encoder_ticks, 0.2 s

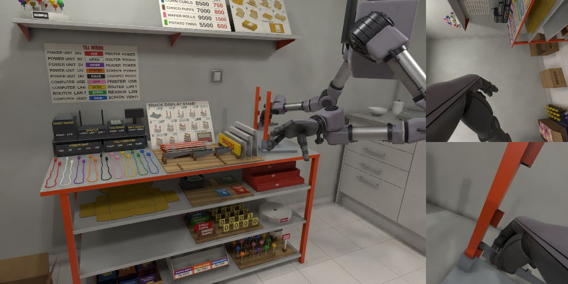R joints 13 26 63 -10 -42 67, 540 -581 122, 25 -1 -97, 54 -83 15, 2, tips 15 38 123, 21 56 125, 5 54 125, -12 43 55, -28 41 50. L joints -48 11 128 -70 -54 31, 235 435 275, 5 86 -51, -98 -6 -21, 96, tips 15 12 123, 26 -105 124, 5 -106 125, -16 -106 122, -40 -102 103. Torso joints 637. Base. Camera 139 1293 555, 36 -88 -29, -92 -39 2
2197,2345,2760,1939,1567,2813,2,15,38,123,21,56,125,5,54,125,-12,43,55,-28,41,50,1504,2174,3503,1255,1428,2402,96,15,12,123,26,-105,124,5,-106,125,-16,-106,122,-40,-102,103,637,0,0,2048

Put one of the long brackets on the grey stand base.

2198,2345,2759,1938,1567,2813,8,15,34,123,21,61,125,5,59,125,-12,43,56,-27,40,51,1504,2174,3503,1255,1428,2402,96,15,12,123,26,-105,124,5,-106,125,-16,-106,122,-40,-102,103,637,0,0,2048
